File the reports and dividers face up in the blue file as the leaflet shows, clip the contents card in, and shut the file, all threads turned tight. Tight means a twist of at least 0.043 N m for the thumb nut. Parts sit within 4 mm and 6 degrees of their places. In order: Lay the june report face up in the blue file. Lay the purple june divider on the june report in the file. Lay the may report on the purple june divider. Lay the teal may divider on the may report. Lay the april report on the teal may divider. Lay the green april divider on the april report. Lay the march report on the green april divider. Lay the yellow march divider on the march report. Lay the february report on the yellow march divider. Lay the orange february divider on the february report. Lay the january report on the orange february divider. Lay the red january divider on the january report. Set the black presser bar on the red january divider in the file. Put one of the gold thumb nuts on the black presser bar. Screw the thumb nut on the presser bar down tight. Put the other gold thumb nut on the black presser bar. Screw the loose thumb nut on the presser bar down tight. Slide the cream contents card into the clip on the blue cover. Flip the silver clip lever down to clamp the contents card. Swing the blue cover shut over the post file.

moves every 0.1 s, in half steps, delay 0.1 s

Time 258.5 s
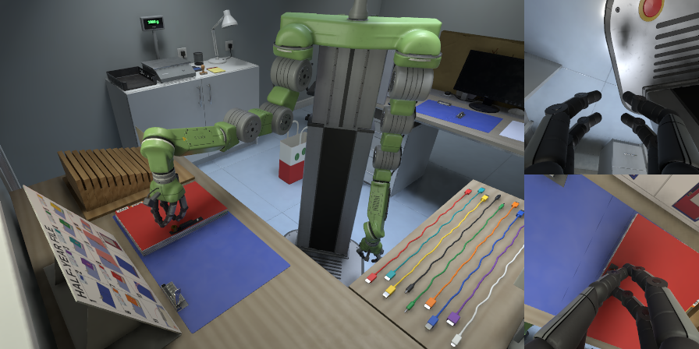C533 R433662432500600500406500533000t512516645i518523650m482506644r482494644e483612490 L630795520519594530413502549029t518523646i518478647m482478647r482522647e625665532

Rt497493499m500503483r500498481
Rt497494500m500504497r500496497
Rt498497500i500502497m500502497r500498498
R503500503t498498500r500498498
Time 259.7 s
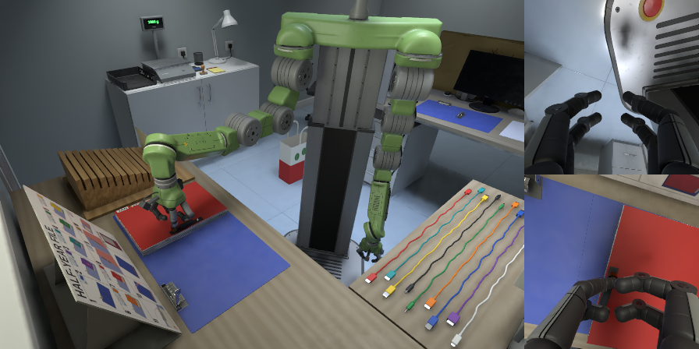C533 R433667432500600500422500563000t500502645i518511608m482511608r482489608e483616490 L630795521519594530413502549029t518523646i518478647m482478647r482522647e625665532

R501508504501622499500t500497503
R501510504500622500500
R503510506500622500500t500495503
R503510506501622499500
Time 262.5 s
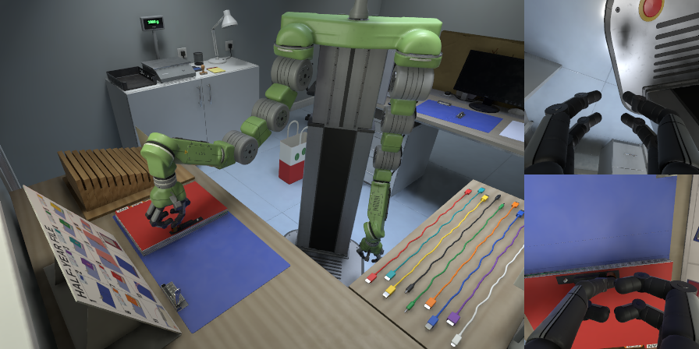C533 R433666432499600500418499443000t499500647i518511608m482511608r482489608e480630486 L630795521519594530413502549029t518523646i518478647m482478647r482522647e625665531

R501494504501450499500e504474507 Le501500501
R504496504500406500500
R507496504499384499500e507472510 Le501500501
R506498503500380500500t500497501
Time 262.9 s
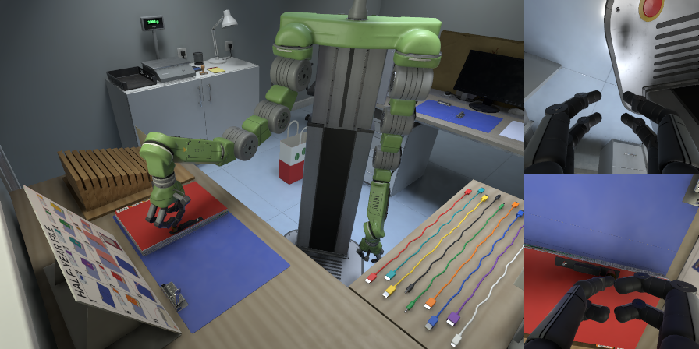C533 R433666432500600500452500412000t501498648i518511608m482511608r482489608e481627487 L630795520519594530413502549029t518523646i518478647m482478647r482522647e625665532

R503498503500378500500
R501500501500378500500t499497501
R500500503500378500500t499498501
R500500503500380500500t499499500
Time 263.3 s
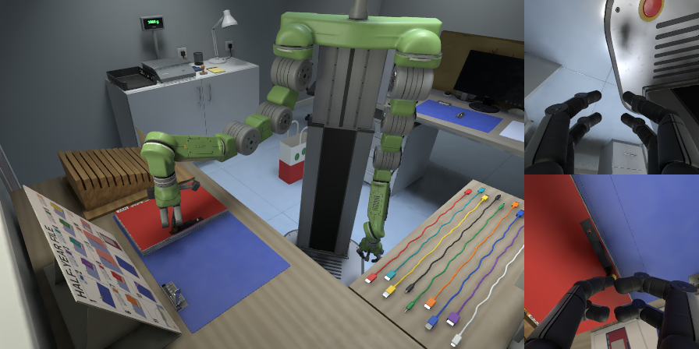C533 R433665432500600500539500408000t501497648i518511608m482511608r482489608e482622489 L630795520519594530413502549029t518523646i518478647m482478647r482522647e625665532

R501500501500380500500
R501498501500378500500t499499500
R501498501500378500500t499500500e503474503 Le501500501
R501498501500380500500
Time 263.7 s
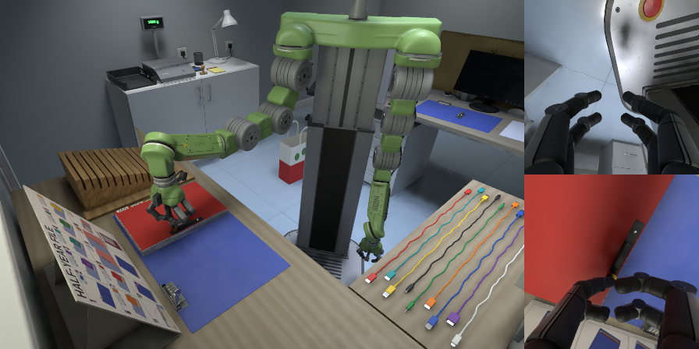C533 R433666432501600500596499473000t500498648i518511608m482511608r482489608e482619489 L630795520519594530413502549029t518523646i518478647m482478647r482522647e625665532

R501498501500380500500t500501499
R501498501499378501500
R501498501499378501500t501501499
R503498503500380500500t500501500e501494501
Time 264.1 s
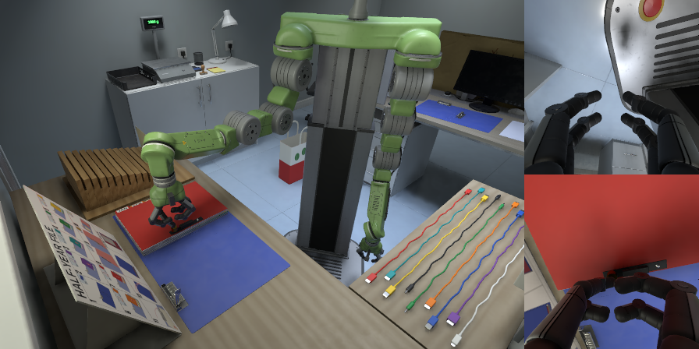C533 R433666432500600500581500559000t500499647i518511608m482511608r482489608e483614490 L630795520519594530413502549029t518523646i518478647m482478647r482522647e625666532

R501496501500380500500t500501500 Le500500494
R501498501500378500500e500500500
R501498501500378500500
R504500501500380500500e500506500
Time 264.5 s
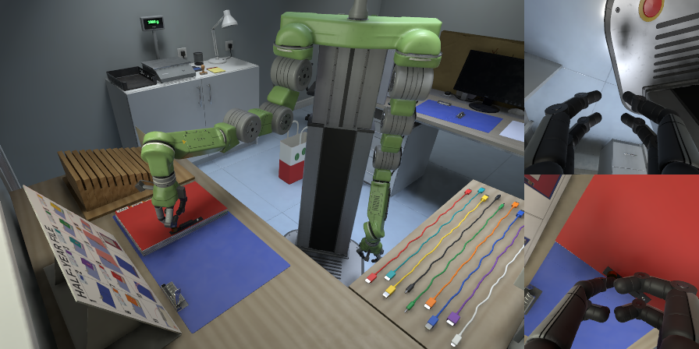C533 R433666432500600501505499600000t500500647i518511608m482511608r482489608e483612490 L630795520519594530413502549029t518523646i518478647m482478647r482522647e625665532

R503496500499380501500 Le500500494
R503504503500386500500
R501508501500428500500
R501514501500482500500
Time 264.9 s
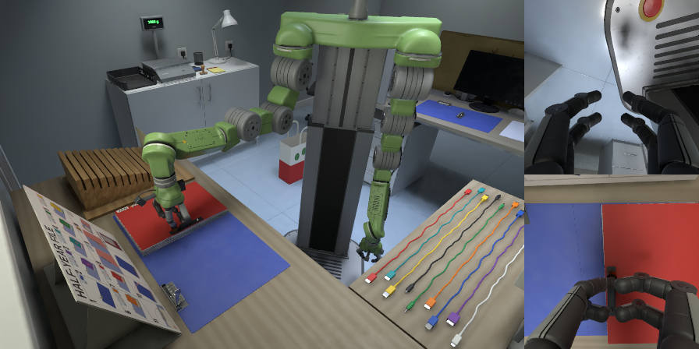C533 R433666432500600500429500571000t500500647i518511608m482511608r482489608e483611490 L630795520519594530413502549029t518523646i518478647m482478647r482522647e625665532

R500514503500546500500
R500512503500596500500
R500512503500618500500
R501512504501624499500t501497502
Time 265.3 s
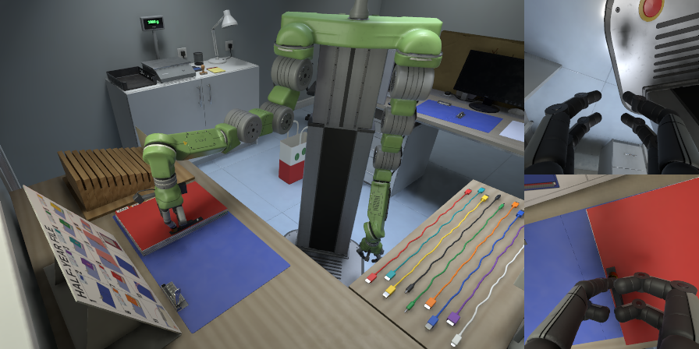C533 R433667432499600500463500593000t500502645i518511608m482511608r482489608e483613490 L630795520519594530413502549029t518523646i518478647m482478647r482522647e625665532

R501510504501626499500
R503510506500624500500t501495503
R503510506500624500500
R504510504500624497500t500494503
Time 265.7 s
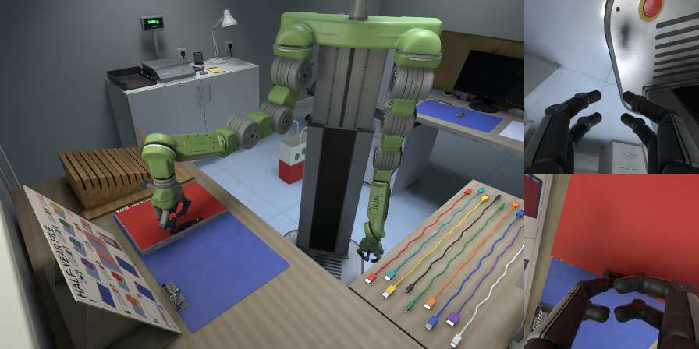C533 R433667432499600500549501587000t500503645i518511608m482511608r482489608e483617489 L630795520519594530413502549029t518523646i518478647m482478647r482522647e625665532

R503512503500626497500t500494503
R504512501501626499500t500494503
R504512501501624499500t500493504
R504512501501624499500
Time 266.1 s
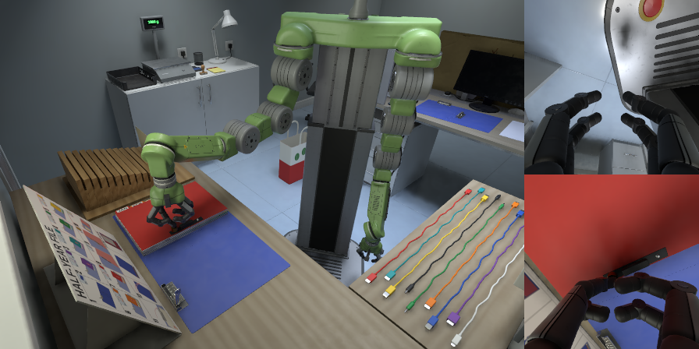C533 R433667432500600500599500515000t500502646i518511608m482511608r482489608e482622489 L630795521519594530413502549029t518523646i518478647m482478647r482522647e625665532

R503512500501624499500t500492504
R503512500501624499500
R503514500500624500500t500492503
R501514501500624500500t500492503
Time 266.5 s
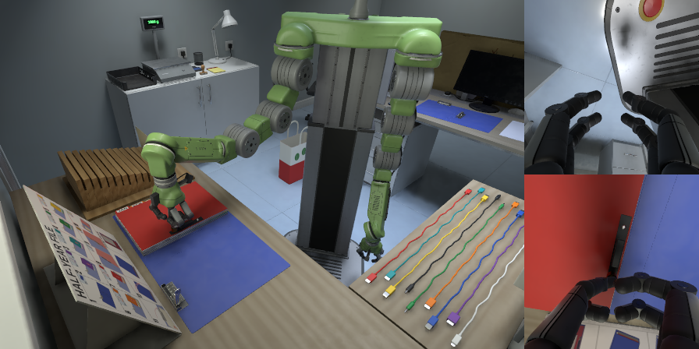C533 R433666432500600500573500432000t501501647i518511608m482511608r482489608e482625488 L630795521519594530413502549029t518523646i518478647m482478647r482522647e625665532

R501514501501624499500
R499514501500624497500t500492503
R500514503500624497500
R500514503501626499500t500493503
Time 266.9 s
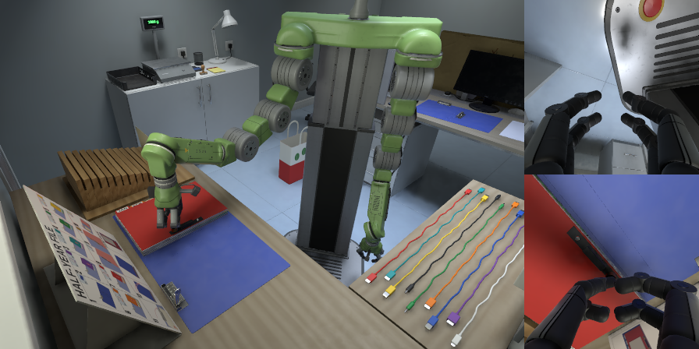C533 R433666432500600499493499400000t500500647i518511608m482511608r482489608e481628487 L630795521519594530413502549029t518523646i518478647m482478647r482522647e625665532

R500514503501626499500
R501514504500616500500
R503514506500574500500
R501512504501530499500
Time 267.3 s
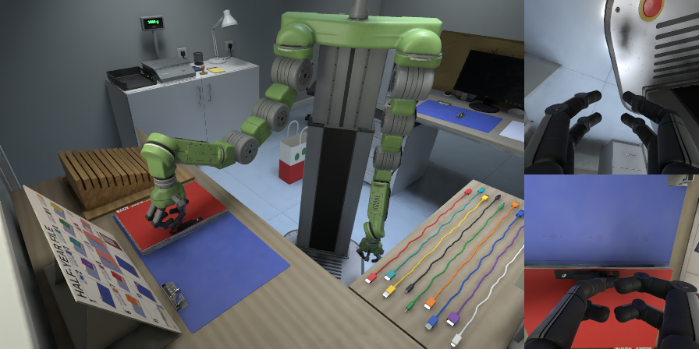C533 R433666432499600500422499438000t500500646i518511608m482511608r482489608e480630487 L630795521519594530413502549029t518523646i518478647m482478647r482522647e625665532

R501512504
hold
Rt501494504
R503504506
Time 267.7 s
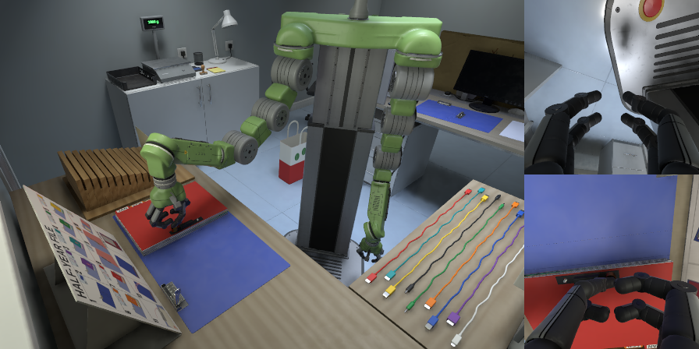C533 R433666432499600500418499443000t500500647i518511608m482511608r482489608e480630487 L630795520519594530413502549029t518523646i518478647m482478647r482522647e625665532

R503494506501494499500
R503494503501452499500e503478506 Le501500501
R503496503500406500500t500493502
R504498504499384499500e506476509 Le500500500
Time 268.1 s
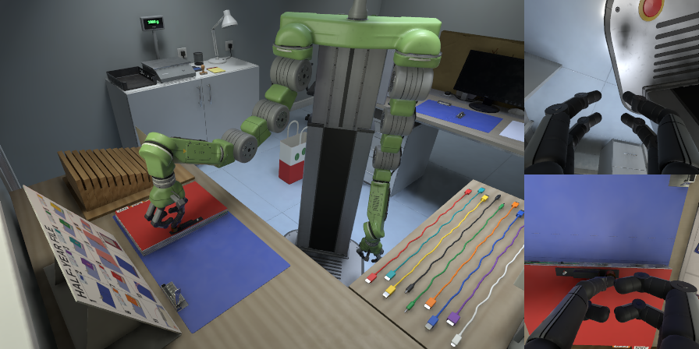C533 R433666432500600501434501424000t501498649i518511608m482511608r482489608e481628487 L630795520519594530413502549029t518523646i518478647m482478647r482522647e625666532

R504498504500380500500
R503498503500380500500
R501500501500380500500t500497501
R501500501500378500500t500498500
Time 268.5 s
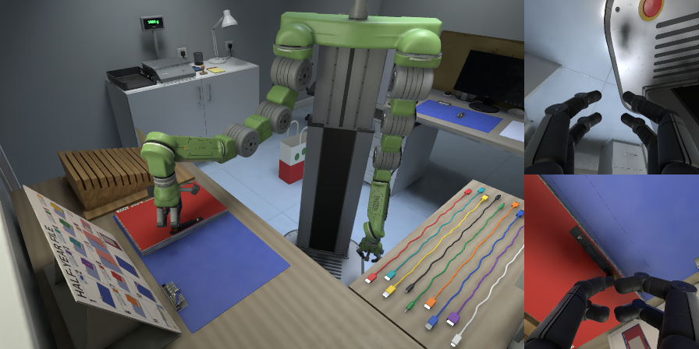C533 R433665432500600500517500401000t501497649i518511608m482511608r482489608e482624488 L630795521519594530413502549029t518523646i518478647m482478647r482522647e625666532

R501500504500378500500
R500500503500378500500t499499500
R501498501500378500500
R501498501500380500500t499500500
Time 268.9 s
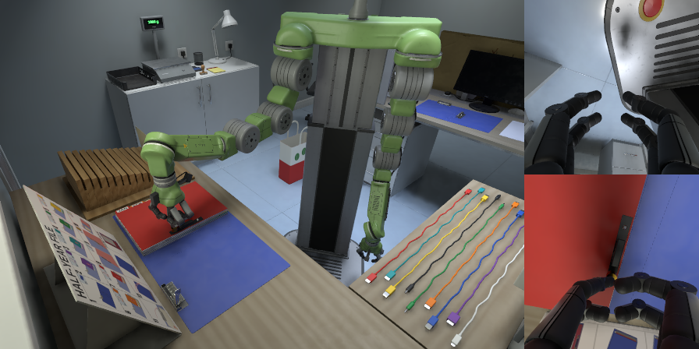C533 R433666432500600500588500452000t500498648i518511608m482511608r482489608e482621489 L630795521519594530413502549029t518523646i518478647m482478647r482522647e625666532

R501498501500380500500
R501498501500380500500t500501499e503476503
R501498501499378501500
R501498501499378501500t500502499
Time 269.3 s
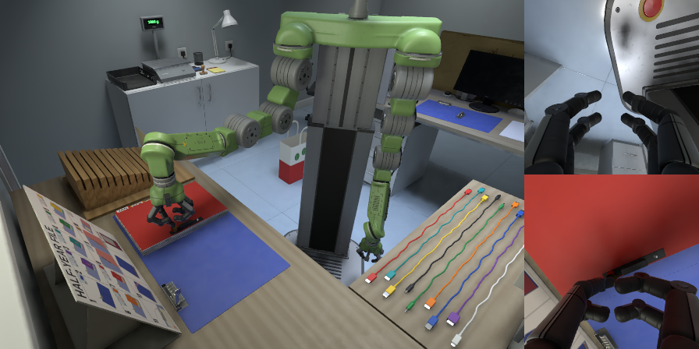C533 R433666432500600500592499539000t500498647i518511608m482511608r482489608e483616490 L630795520519594530413502549029t518523646i518478647m482478647r482522647e625665532

R501500501500380500500
R501496501500380500500t500501500
R503496500500378500500e500494500
R503498503500378500500
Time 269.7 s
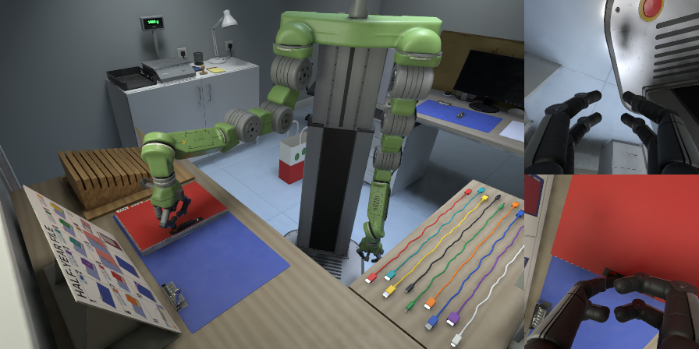C533 R433666432500600500527500596000t500500647i518511608m482511608r482489608e483612490 L630795520519594530413502549029t518523646i518478647m482478647r482522647e625665531

R501498501500378500500e501498501
R501500501499380501500
R501504501500388500500e503482503
R503510503500428500500 Le500500500
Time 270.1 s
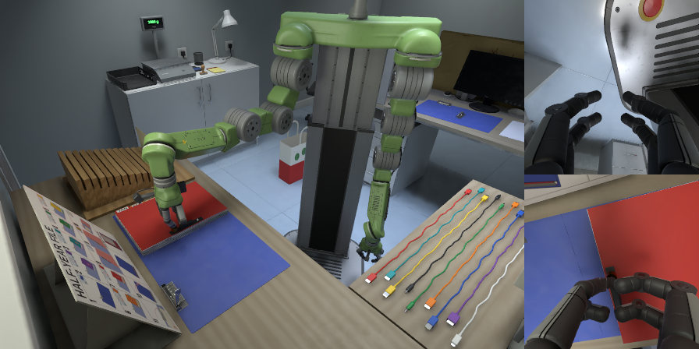C533 R433666432500600500442500582000t500500647i518511608m482511608r482489608e483611490 L630795521519594530413502549029t518523646i518478647m482478647r482522647e625665532

R501514501500482500500
R503514503500546500500
R500514503500596500500
R500514503501618499500
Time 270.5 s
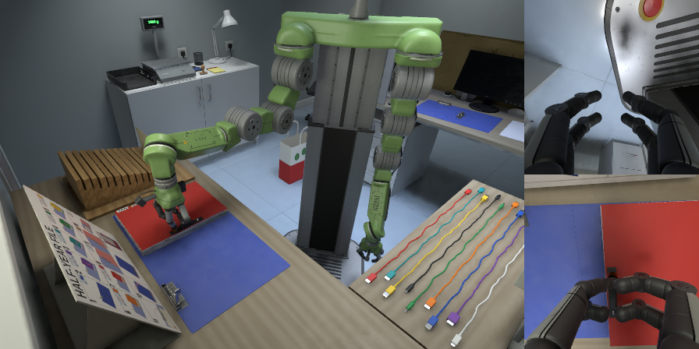C533 R433667432499600500444500583000t500502645i518511608m482511608r482489608e483610490 L630795521519594530413502549029t518523646i518478647m482478647r482522647e625665532

R501512504501624499500
R503512506500626500500t500495503
R503512506500624500500
R504512504500624497500t501494503
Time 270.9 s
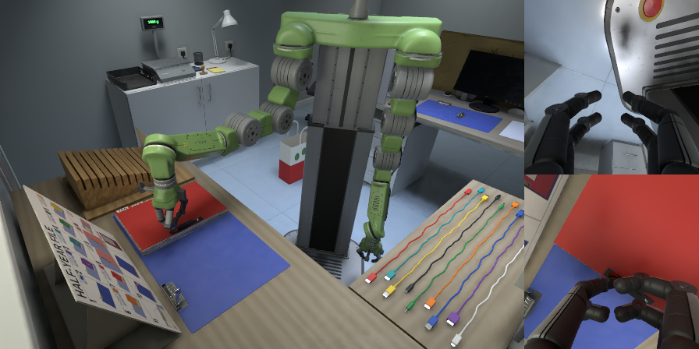C533 R433667432499600500529501596000t500503645i518511608m482511608r482489608e483615490 L630795520519594530413502549029t518523646i518478647m482478647r482522647e625665532

R504512504500624497500t501494503
R504514501501624499500t501493504
R504512501501626499500
R504512501501624499500t500492504e500518500
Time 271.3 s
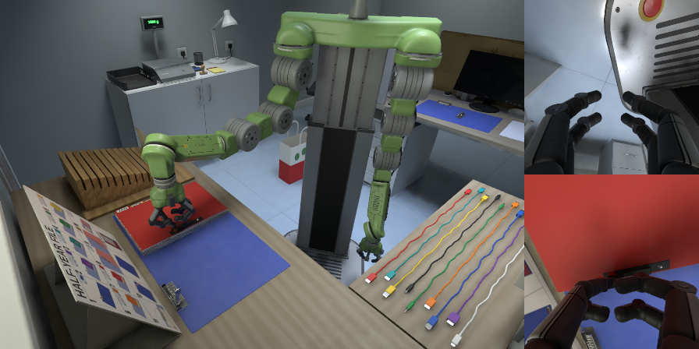C533 R433667432499600500593501537000t501503645i518511608m482511608r482489608e482620489 L630795521519594530413502549029t518523646i518478647m482478647r482522647e625665532

R504514501501624499500
R504514501501624499500t500492504
R503514500501624499500t500492504
R501514501501624499500t500492504
